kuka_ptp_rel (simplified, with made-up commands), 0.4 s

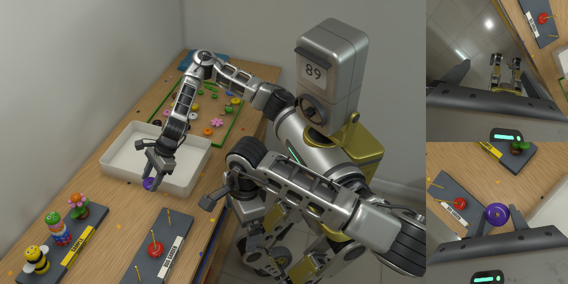R joints 111 52 -116 113 -106 57 53, 506 -199 167, 48 11 -87, 23 -97 0, 51. L joints 152 40 -120 101 136 -97 52, 358 186 400, 0 0 -100, 0 -100 0, 110. Torso joints 357. Base. Camera 563 589 1069, -24 -69 -69, -95 33 1

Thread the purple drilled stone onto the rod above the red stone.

R: PTP_REL {A1 -0.43, A2 -15.58, A3 3.69, A4 -3.89, A5 2.06, A6 1.75, A7 7.34}
R: GRIP(43.4)
L: PTP_REL {A1 0.03, A2 -0.07, A3 0.04, A4 -0.12, A5 0.06, A6 -0.09, A7 -0.02}
